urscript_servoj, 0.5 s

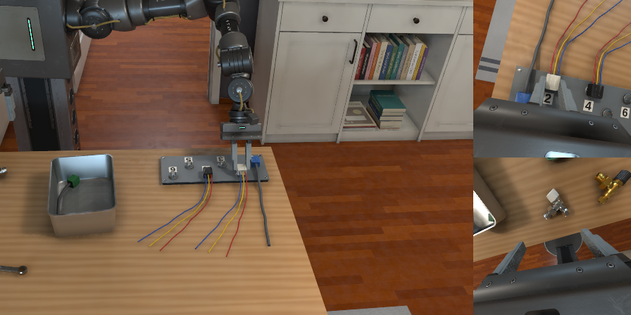R joints 142 -12 -130 98 -31 44 -155, 455 37 182, 0 0 -100, 0 -100 0, 110. L joints -2 105 -23 93 -34 7 104, 457 691 43, 50 5 -87, 8 -100 -1, 25. Torso joints 610. Camera 1601 540 913, -80 9 -59, 6 100 8
servoj([2.4739, -0.2061, -2.2708, 1.7107, -0.5364, 0.7598, -2.7050]) # right
rq_move(0) # right
servoj([-0.0415, 1.8309, -0.3965, 1.6313, -0.5962, 0.1213, 1.8140]) # left
rq_move(198) # left
set_torso([0.610])

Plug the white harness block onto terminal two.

servoj([2.4660, -0.2175, -2.2774, 1.6871, -0.5378, 0.7739, -2.7118]) # right
servoj([-0.1620, 1.7582, -0.2620, 1.5759, -0.6266, 0.1011, 1.7633]) # left
rq_move(255) # left
